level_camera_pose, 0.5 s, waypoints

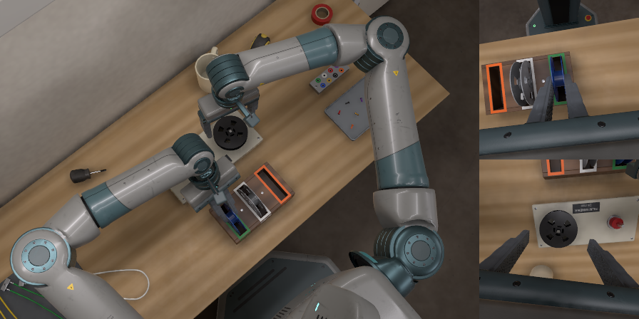R -20 1122 414, 0 100 0, -89 0 -46, 108. L -24 1180 197, 26 91 -31, -76 0 -65, 19. Base. Camera 1265, 0 96 27, 100 0 0
R495780353500600500411500454108 L494795299526591469424500435019 B500500500

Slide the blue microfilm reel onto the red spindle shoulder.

L492779301530593478429506429000
